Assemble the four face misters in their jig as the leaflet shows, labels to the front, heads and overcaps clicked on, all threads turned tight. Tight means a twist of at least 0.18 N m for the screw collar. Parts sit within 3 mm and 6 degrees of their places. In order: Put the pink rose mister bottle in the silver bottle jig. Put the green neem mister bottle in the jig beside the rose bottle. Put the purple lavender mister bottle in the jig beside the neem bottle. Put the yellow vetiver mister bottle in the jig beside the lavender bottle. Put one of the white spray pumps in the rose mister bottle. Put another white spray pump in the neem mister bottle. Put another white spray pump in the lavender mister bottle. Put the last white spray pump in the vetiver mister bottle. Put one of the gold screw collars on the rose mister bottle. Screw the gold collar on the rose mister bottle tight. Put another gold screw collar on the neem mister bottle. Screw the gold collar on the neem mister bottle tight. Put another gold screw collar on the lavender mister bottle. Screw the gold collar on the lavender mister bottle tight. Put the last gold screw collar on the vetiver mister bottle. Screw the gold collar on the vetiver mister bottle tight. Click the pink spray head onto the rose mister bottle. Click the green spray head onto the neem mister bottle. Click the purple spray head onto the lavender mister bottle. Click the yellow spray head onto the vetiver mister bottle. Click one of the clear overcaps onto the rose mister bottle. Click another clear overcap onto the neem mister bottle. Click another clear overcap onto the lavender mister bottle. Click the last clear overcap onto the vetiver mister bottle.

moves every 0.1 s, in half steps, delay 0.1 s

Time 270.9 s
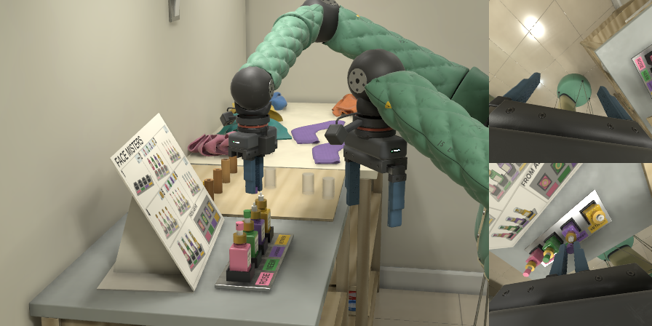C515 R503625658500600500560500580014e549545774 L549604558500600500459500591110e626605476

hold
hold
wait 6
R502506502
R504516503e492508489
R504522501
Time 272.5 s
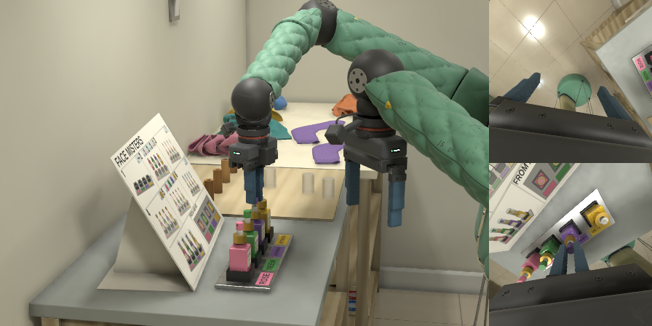C515 R503631659500600500560500580014e548547774 L549604558500600500459500591110e626605476

R504516503
R502514502
hold
R504508503
R504502503
R504494503
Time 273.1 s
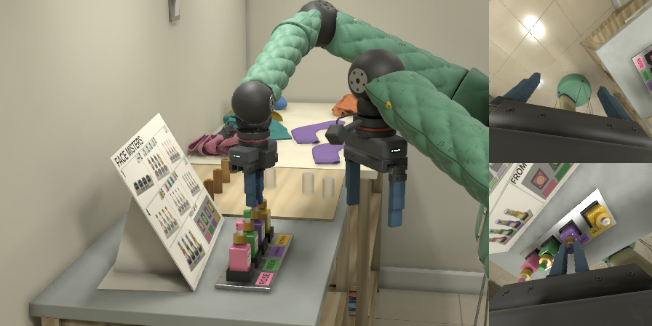C515 R503632659500600500560500580014e548548774 L549604558500600500459500591110e626605476

R504488501
R502486500
hold
R504492503
hold
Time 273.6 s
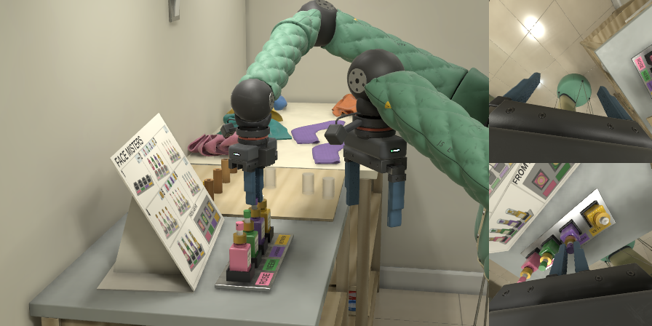C515 R503631658500600500560500580014e548548774 L549604558500600500459500591110e626605476

hold
hold
R502502500
R502506500500500502514
R502506502
R502500502500500500500
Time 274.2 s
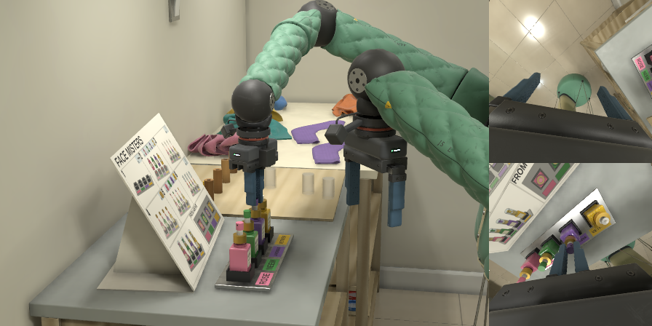C515 R503632658500600500560500580022e548548774 L549604558500600500459500591110e626605476

hold
R502492502
R502468502e504488490
R501444506
R494440536
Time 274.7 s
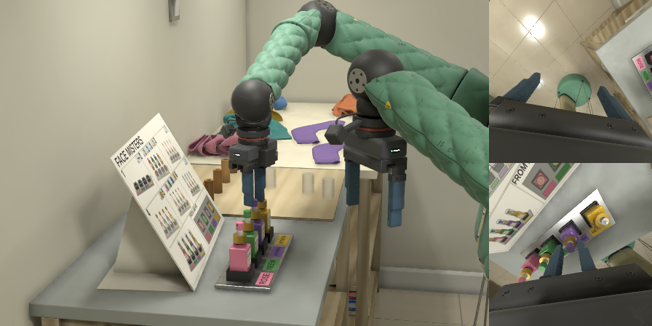C515 R503629659500600500560500580028e549545774 L549605558500600500459500591110e626606476

R484456570500500500504
R476482599e522510564
R474500609e523516569
R474510611e523524569
R472512611e524528567
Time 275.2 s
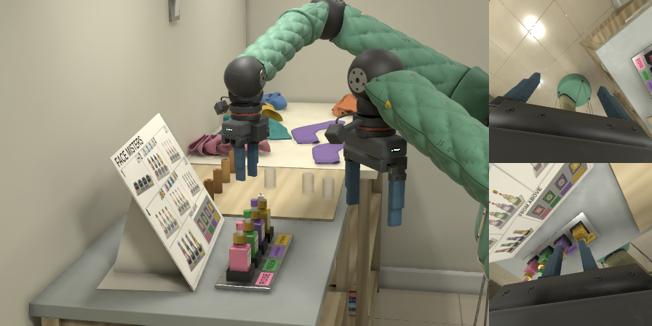C515 R498622679500600500560500580032e557547792 L549604558500600500459500591110e626606476

R472512611e526528565
R474510609e527528561
R471512613e527530559
R471514615e527530557
R472512611e526528551
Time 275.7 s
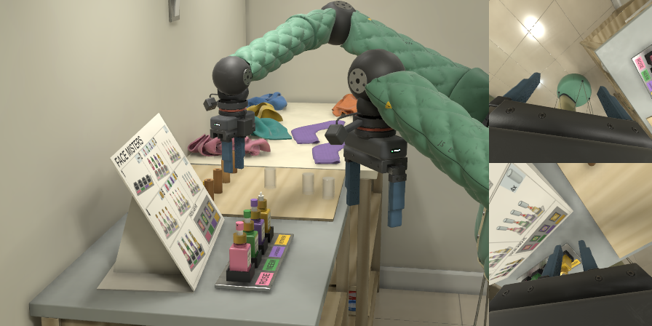C515 R490626708500600500560500580032e567553810 L549604558500600500459500591110e627606476

R474512611e526528549
R474512609e525528545
R471512613e525528543
R472510611e524528538
R472512611e523528534
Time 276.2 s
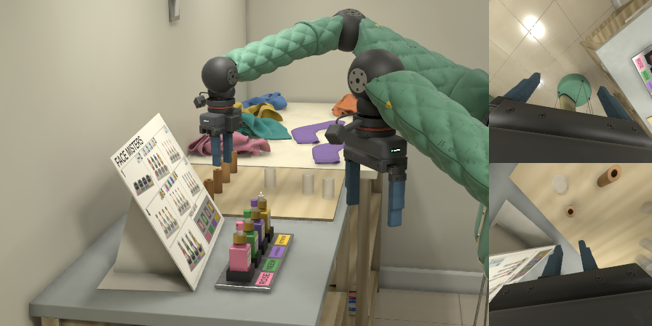C515 R483630737500600500560500580032e576559824 L549604558500600500459500591110e627606476

R471512613e521528532
R473514613e520528530
R474512609e516526525
R472514609e513526520
R476518599e508524515
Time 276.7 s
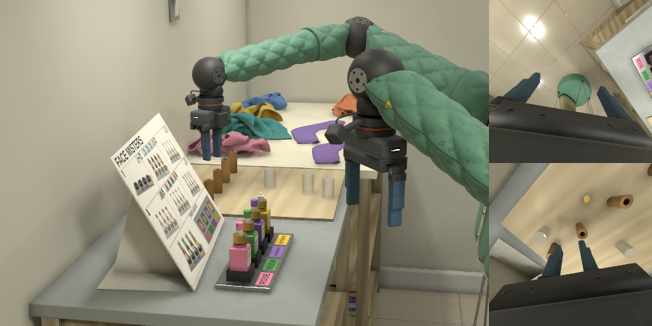C515 R475634766500600500560500580032e583566833 L549604558500600500459500591110e627606476

R480522584e502524511
R487526557e497522506
R492528535
R498516514
hold
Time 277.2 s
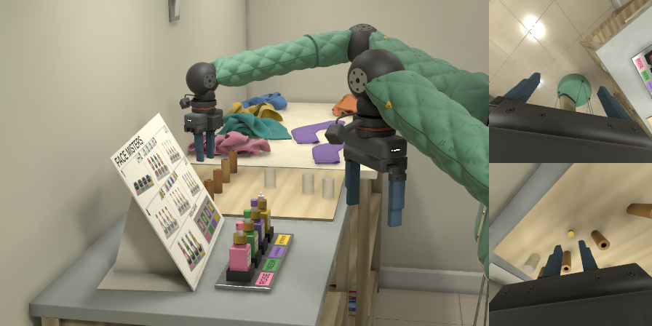C515 R471641782500600500560500580032e585570836 L549604558500600500459500591110e627606476

hold
hold
hold
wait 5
R504514501
R502532500
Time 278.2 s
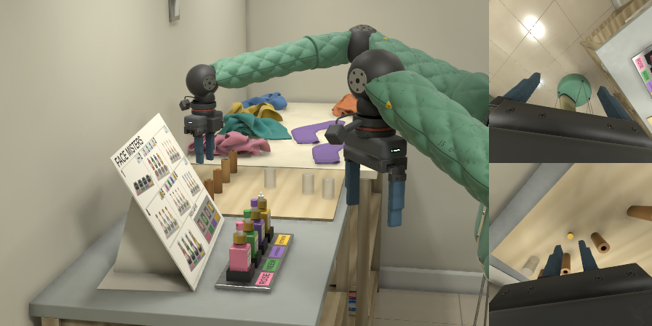C515 R471641782500600500560500580032e585570836 L549604558500600500459500591110e627606476

R502552502
R502560502e483526495
R504554501e487522496
R502540500e485518493
R502526500
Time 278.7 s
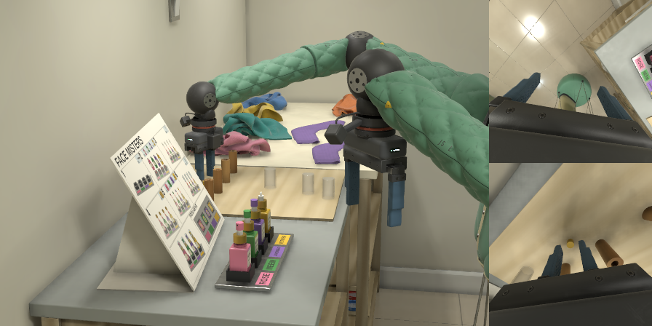C515 R471655782500600500560500580032e583576836 L549604558500600500459500591110e627606476

R502512500
R504504501
R504500503
hold
R502498502500500500468
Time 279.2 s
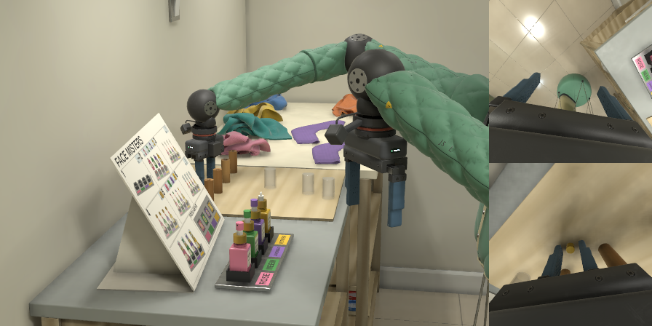C515 R471658782500600500560500580032e583577836 L549604558500600500459500591110e627606476

R502498500
hold
hold
hold
hold
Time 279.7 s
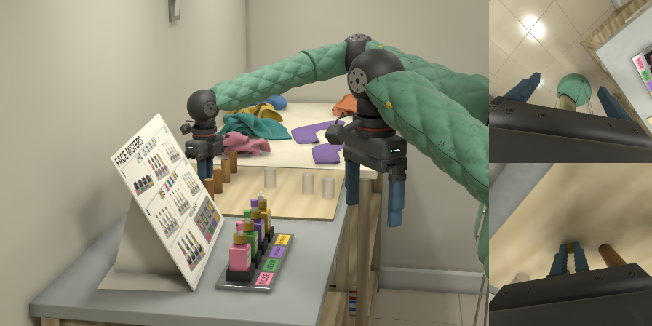C515 R471658782500600500560500580014e583577836 L549604558500600500459500591110e627606476

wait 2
R502468502
R502438498
R509418479e496468487
R519420457e493464483
R528430430e489466480
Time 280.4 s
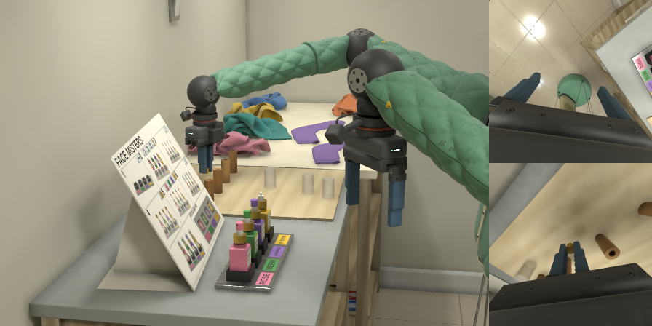C515 R472644777500600500560500580014e584570835 L549604558500600500459500591110e627606476

R533446412e483472477
R537458399e476474472
R539468397e475476470
R539474395e469478465
R539476397e469480465
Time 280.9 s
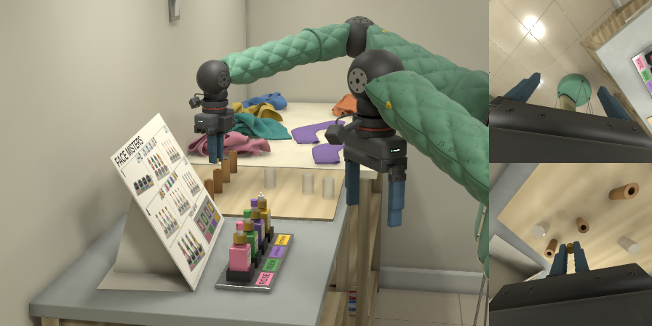C515 R481634752500600501560499580014e580562829 L549605558500600500459500591110e627606476

R539476395e466478460
R542478393e465478456
R542478393e461478451
R539478395e462478449
R539476395e460476445
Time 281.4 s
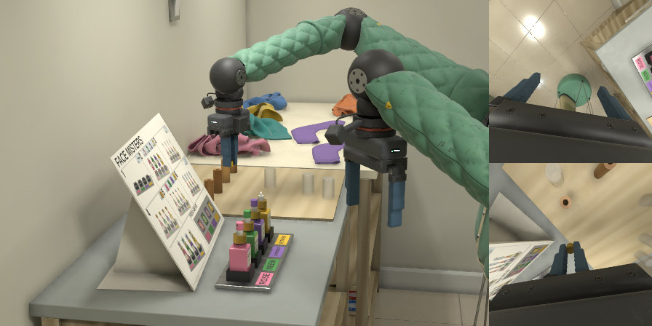C515 R491628724500600501560499580014e573555818 L549604558500600500459500591110e627606476

R541480395e461480443
R540478393e458478436
R539478397e460478435
R539478397e461478431
R539482397e461480429
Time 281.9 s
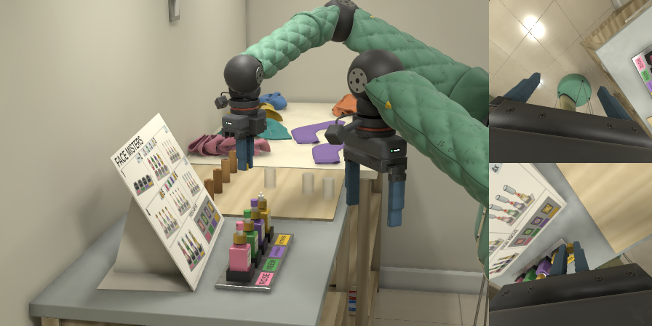C515 R500623696500600501560499580014e564548803 L549605558500600500459500591110e627606476

R536486403e461484429
R534496418e466490438
R523510445
R515516468
R508512487
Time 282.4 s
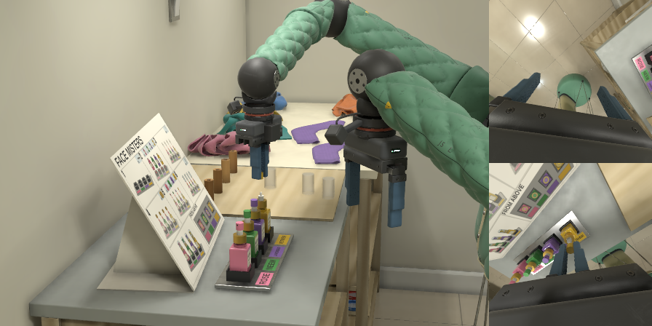C515 R507624677500600501560499580014e557545791 L549605558500600500459500591110e626606476

hold
hold
hold
hold
hold
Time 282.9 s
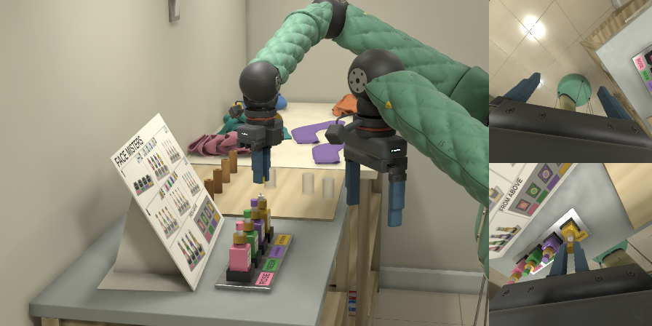C515 R507625676500600500560500580014e557545790 L549604558500600500459500591110e627606476

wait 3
R502506502
R501516504
R501522504
R502522502
R502520500
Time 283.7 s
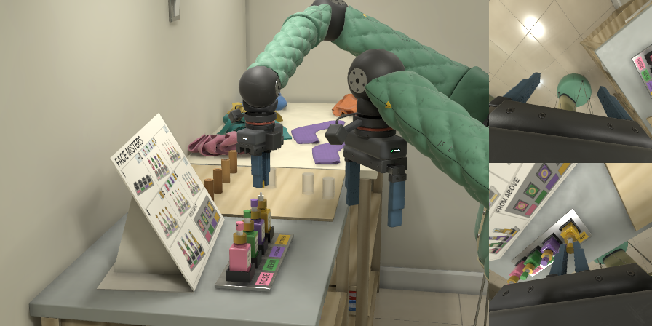C515 R507629677500600500560500580014e556547790 L549604558500600500459500591110e626606476

R502518500
R502514502
R502516502
R502516502
R502514502
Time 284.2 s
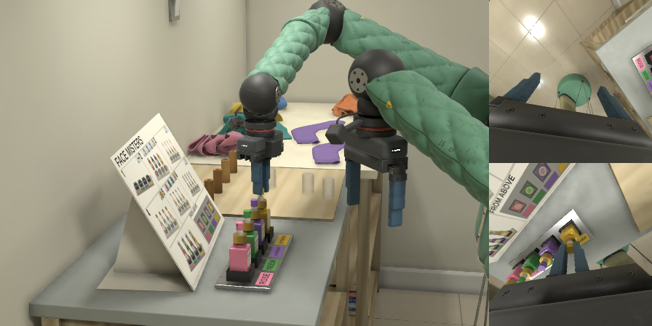C515 R507632677500600500560500580014e555549790 L550604558500600500459500591110e626606476

R502510502
R502508502
R502502502e495500491
R502494502
R502488500
R504486501
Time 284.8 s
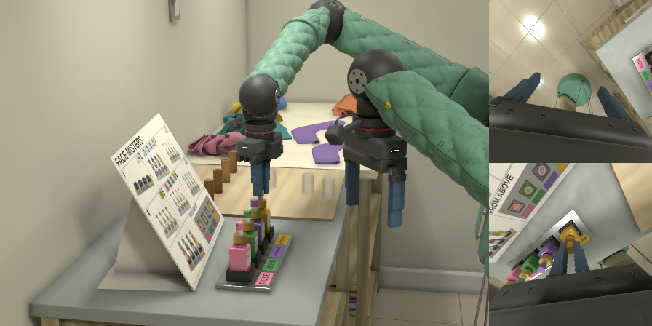C515 R507632677500600500560499580014e555548790 L549605558500600500459500591110e626606476

hold
R504492503
hold
hold
hold
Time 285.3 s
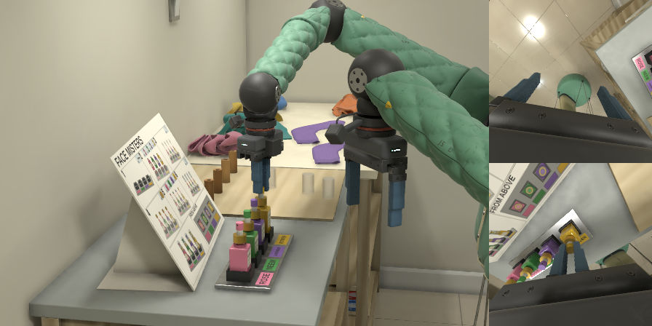C515 R507631677500600500560500580014e556548790 L549604558500600500459500591110e627606476

R502502500
R502508500500500500514
hold
hold
hold
R504494503
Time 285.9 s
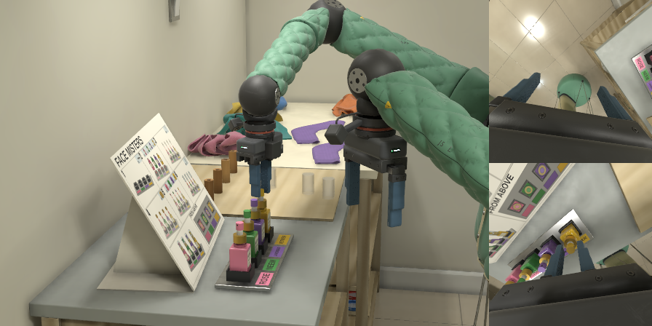C515 R507632677500600500560499580028e555548790 L549604558500600500459500591110e627606476

R504468503
R499444506
R485444530e514486512
R468462558500500500522e518498527
R455484578e514516539
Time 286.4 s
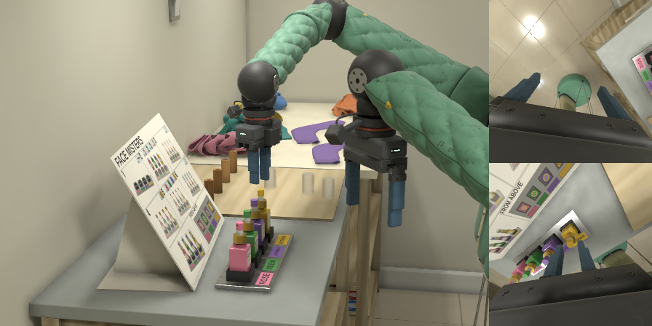C515 R505623680500600500560500580028e559545794 L549604558500600500459500591110e626606476

R447504591e511530544
R447514591e508532540
R445516590e508532536
R447514587e509530534
R449516589e507532532
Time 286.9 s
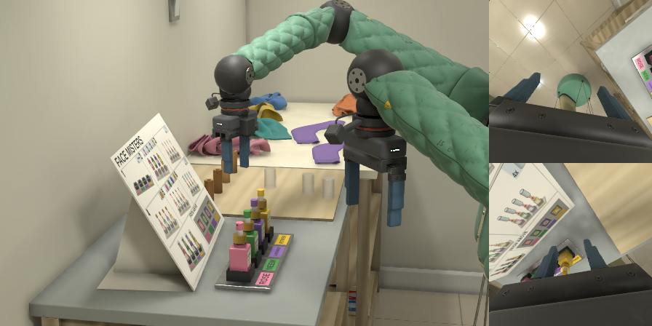C515 R491625703501600500560500580050e564552806 L549604558500600500459500591110e627606476

R447516591e507530530
R447516589500500502500e504530525
R447516591e503530521
R447518591e501530518
R447518591e498532514
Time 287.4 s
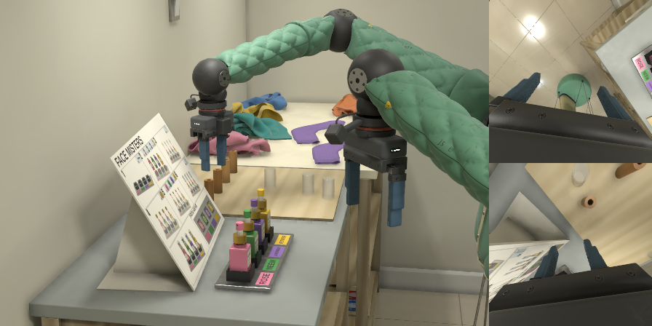C515 R476630726500600500560500580050e567559815 L549604558500600500459500591110e627606476

R449518587e496530512
R452522581e493530507
R461526567
R475528544
R488526526
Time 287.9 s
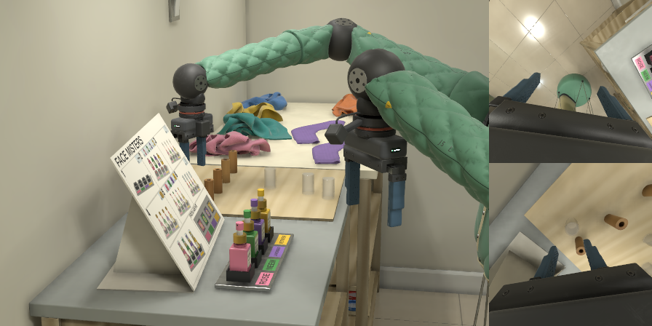C515 R464637746500600500560500580050e568565818 L549604558500600500459500591110e627606476

R496514510
hold
R502496502
hold
hold
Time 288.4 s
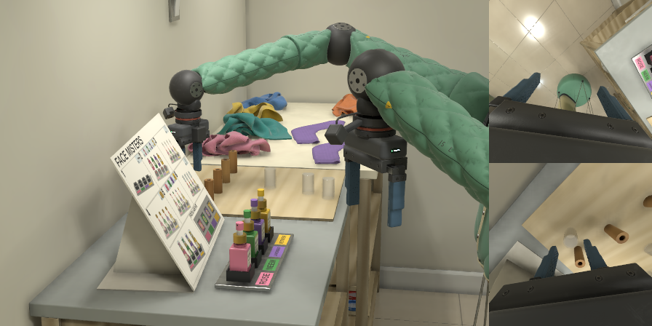C515 R463639748500600500560500580050e568567819 L549604558500600500459500591110e627606476

hold
hold
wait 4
R504512501
R504528501
R502544500e483522491
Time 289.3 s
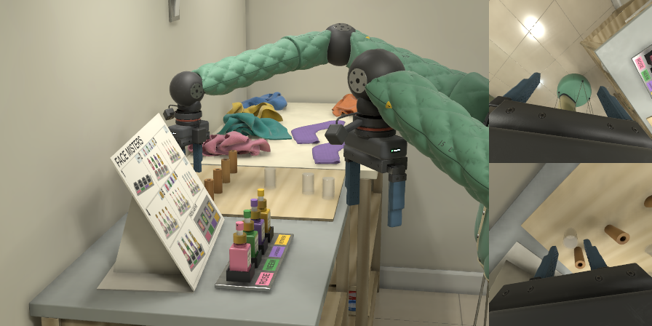C515 R463642748500600500560500580050e567568819 L549604558500600500459500591110e627606476

R502550502e483524491
R502546500e483524491
R504534501
R504520501
R504512503
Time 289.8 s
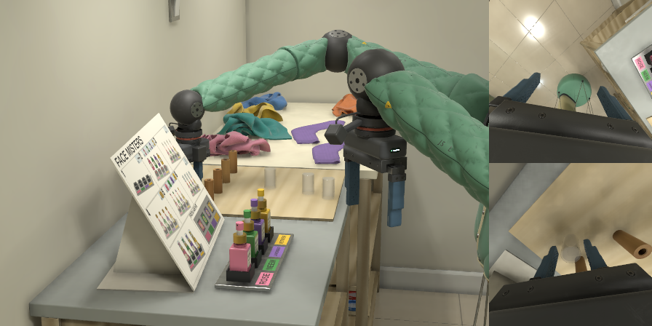C515 R463653748500600500560500580050e566572819 L549604558500600500459500591110e627606476

R502504502
hold
R502498500500500500460
R502498500500500500460
R502498502500500500460
R502496502500500500460
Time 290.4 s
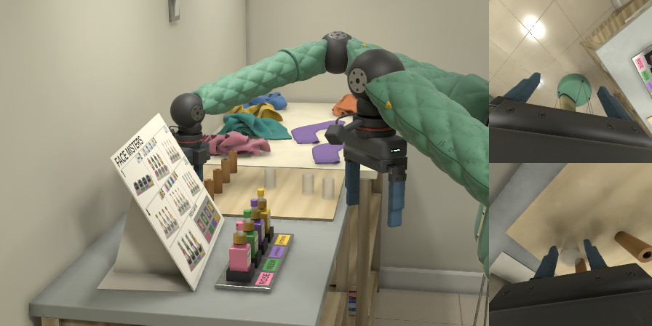C515 R463654748500600500560500580035e565573819 L549604558500600500459500591110e627606476

R502496502500500500490
R502496500500500500490
R502498500500500500490
hold
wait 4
R504468503
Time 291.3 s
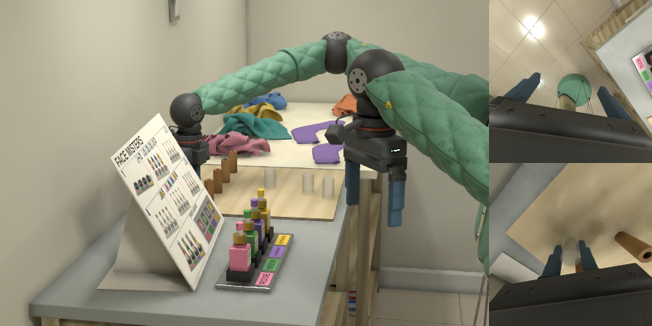C515 R463654748500600500560500580032e565573819 L549604558500600500459500591110e627606476

R504436501
R508410489e504464488
R517406472e501458482
R531410448e498456477
R540426429e492462472
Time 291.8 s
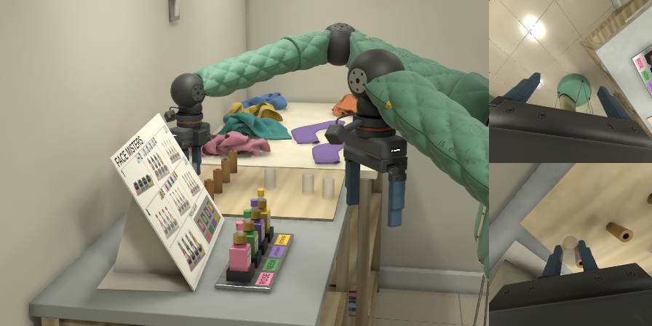C515 R465636744500600500560500580032e568563817 L549604558500600500459500591110e627606476

R548442415e487466467
R552454407e483472465
R554466403e480476462
R557474402e478476458
R557480402e475482455
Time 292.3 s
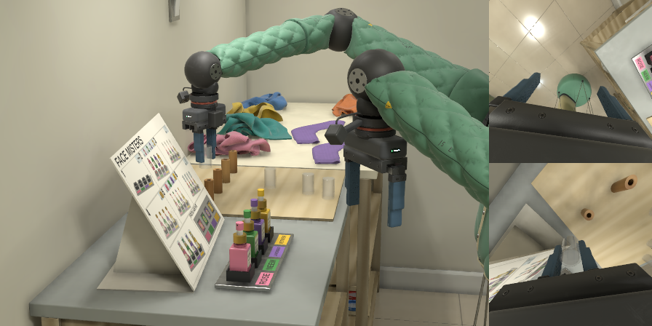C515 R477624721500600501560500580032e565554809 L549604558500600500459500591110e627606476

R553482399e472482449
R550484395e467482440
R542488393e464482433
R534488390e459486426
R528486389e458488420
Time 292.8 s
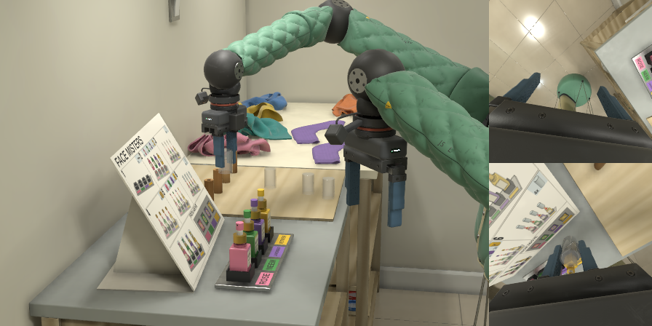C515 R489621693500600501560499580032e559548795 L549604558500600500459500591110e627606476

R524486388e459490414
R522486390e460492410
R518486389e463494407
R517486385e464494399
R512486387e466498397
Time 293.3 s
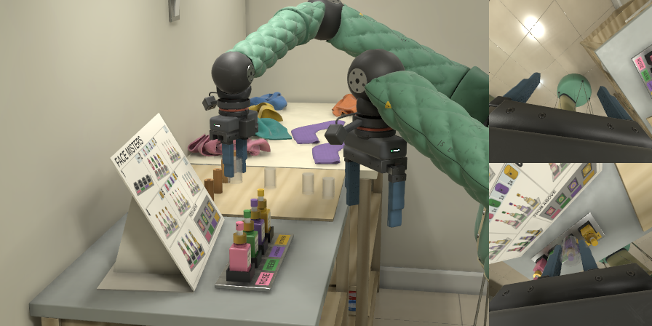C515 R494618663501600501560499580032e550544773 L549604558500600500459500591110e626606476

R510486388e468500396
R508486386e469504392
R508488392e475506393
R509496398e476512397
R506504414e482516412
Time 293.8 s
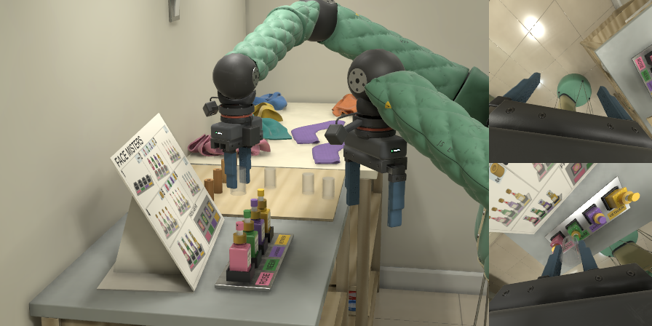C515 R495616634501600501560499580032e544542747 L549605558500600500459500591110e626606476

R504512440
R503518466
R504512488
hold
hold
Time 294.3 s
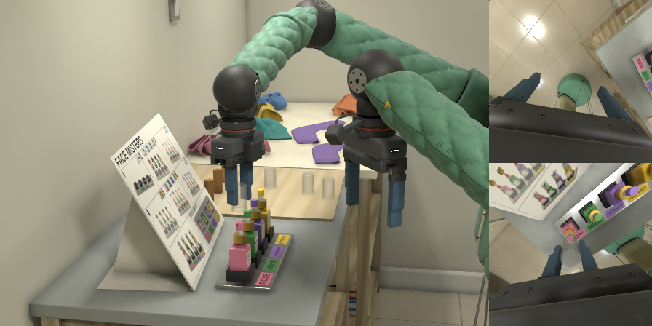C515 R496619622500600500560499580032e542544739 L549604558500600500459500591110e626605476

R502498500
hold
hold
hold
hold
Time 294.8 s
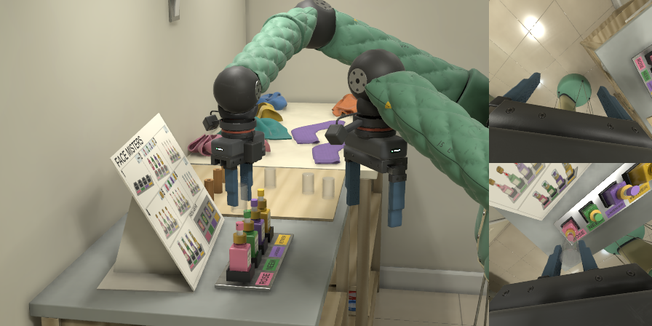C515 R496619622500600500560500580032e542545739 L549604558500600500459500591110e626606476

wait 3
R502508502
R502520502
R502536502
R502542502
R504540503e488524486
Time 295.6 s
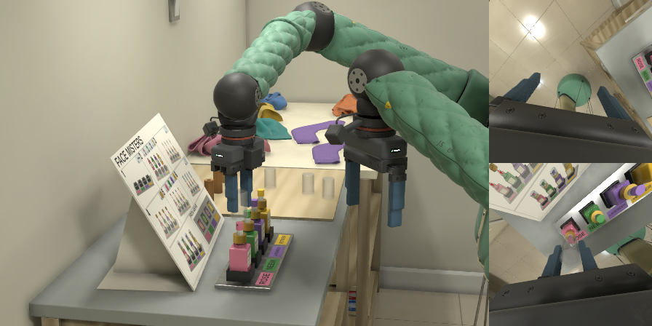C515 R496625622500600500560500580032e540548739 L549604558500600500459500591110e626606476

R504530503
R504520501
R504512503
R502504502
hold
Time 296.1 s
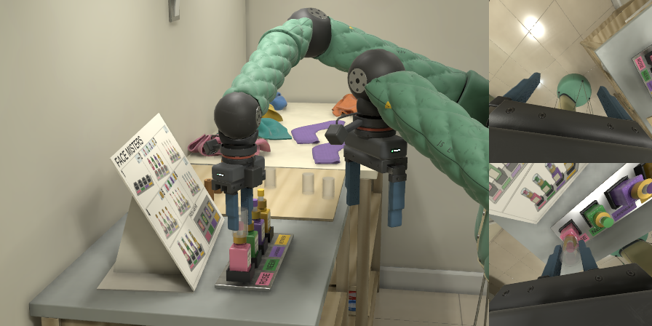C515 R496632622500600500560500580032e539550739 L549604558500600500459500591110e626606476

hold
hold
R504508501
R504520501
R502524502
R502518502
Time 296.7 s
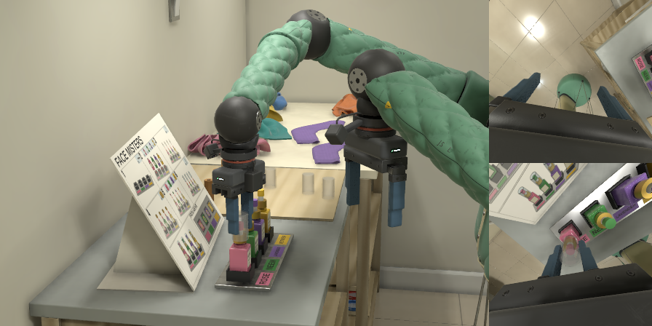C515 R496635622500600500560499580032e538552739 L549604558500600500459500591110e626606476

R502512502
R502510502
R502512502
R502512502
R502512502
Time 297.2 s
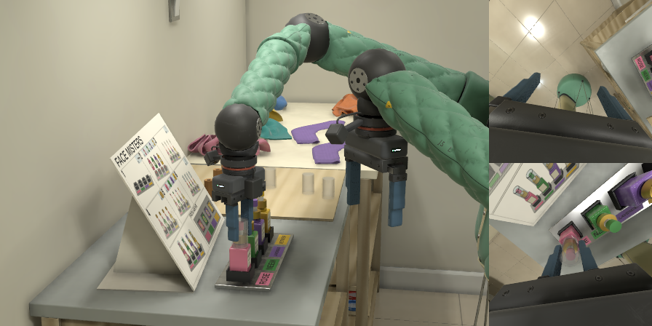C515 R496637622500600500560500580032e538553739 L550604558500600500459500591110e626605476

R502510502
R502502502e498504488
R502494502
R502488502
R504484503
R504486503500500502500
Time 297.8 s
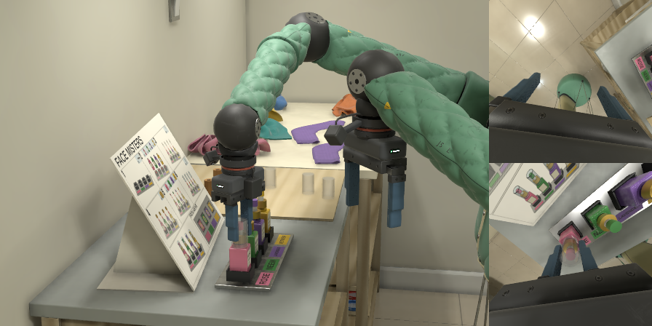C515 R496637622501600500560499580032e538552739 L549605558500600500459500591110e626606476

hold
hold
hold
R502502500
R502506500500500500513
